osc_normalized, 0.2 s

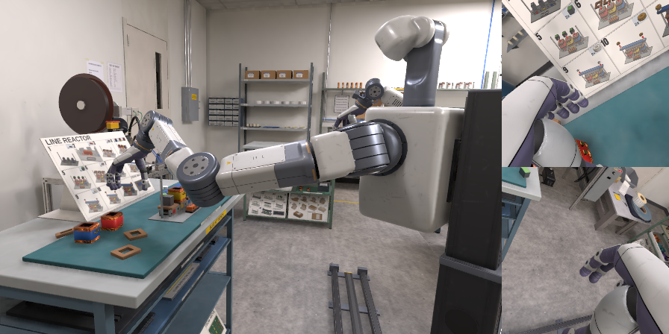R 468 -368 1125, 0 -1 -100, 100 0 0, 66, tips 15 6 125, 24 87 126, 6 87 126, -9 40 66, -21 39 60. L 717 453 981, 1 -2 -100, -77 -64 0, 77, tips 15 -1 124, 21 -93 125, 4 -93 125, -12 -93 122, -28 -94 107. Base. Camera -257 814 1223, 73 -66 -18, -66 -75 2

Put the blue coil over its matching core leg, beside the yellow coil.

[0.000, 0.000, 0.000, 0.000, 0.000, 0.000, -0.38, 0.000, 0.000, 0.000, 0.000, 0.000, 0.000, 0.000, 0.000, 0.000, 0.000, 0.000, 0.000, 0.000, 0.000, 0.000, -0.116, 0.265, -0.027, 0.007, 0.003, 0.032, -0.61, 0.000, 0.000, 0.000, 0.000, 0.000, 0.000, 0.000, 0.000, 0.000, 0.000, 0.000, 0.000, 0.000, 0.000, 0.000, 0.000, 0.000, 0.000]
